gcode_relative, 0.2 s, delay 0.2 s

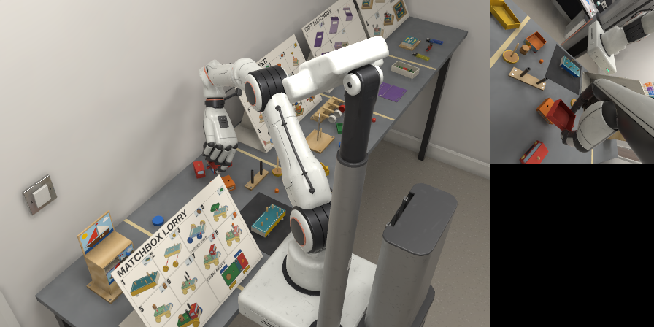R 568 -220 112, 27 26 -93, -90 41 -15, 27, tips 21 34 177, 21 100 178, 9 63 92, -14 60 82, -30 59 74. Base. Camera -308 801 1279, 44 -61 -66, -82 -57 -2

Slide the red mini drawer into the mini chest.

G91 G1 X-6.7 Y30.0 Z4.9 A-0.7 B-0.4 C8.3 S11.6
